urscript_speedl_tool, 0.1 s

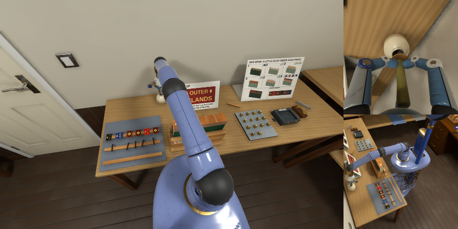R -77 694 726, -5 98 18, -16 -18 97, 11, tips 0 -14 132, 11 6 132, -12 6 132. Base. Head -10 54. Camera 1596, 0 81 59, 100 0 0

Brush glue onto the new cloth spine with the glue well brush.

speedl(in_tool([-0.023, 0.006, -0.225, 0.00, 0.00, 0.00]), a=5)
rq_move(255)
set_thumb([0.000, 0.000, 0.000])
set_index([0.000, 0.000, 0.000])
set_middle([0.000, 0.000, 0.000])
set_base([0.000, 0.000, 0.00])
set_head([0.00, 0.00])
